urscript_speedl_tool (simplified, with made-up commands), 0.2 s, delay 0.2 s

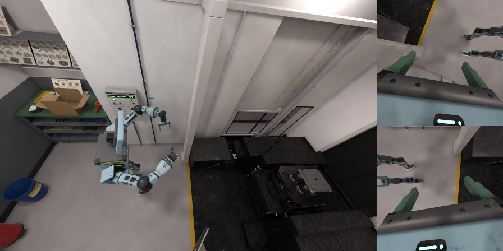R -42 1272 564, -6 94 35, 95 -5 31, 110. L -158 1276 946, 15 94 -31, -96 6 -28, 110. Base. Camera 2476, 8 78 63, 99 -11 0

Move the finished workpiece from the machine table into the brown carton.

right: speedl(in_tool([0.000, 0.000, 0.000, 0.00, 0.00, 0.00]), a=5)
right: rq_move(0)
left: speedl(in_tool([0.000, 0.000, 0.000, 0.00, 0.00, 0.00]), a=5)
left: rq_move(0)
set_base([0.238, -0.159, -0.19])
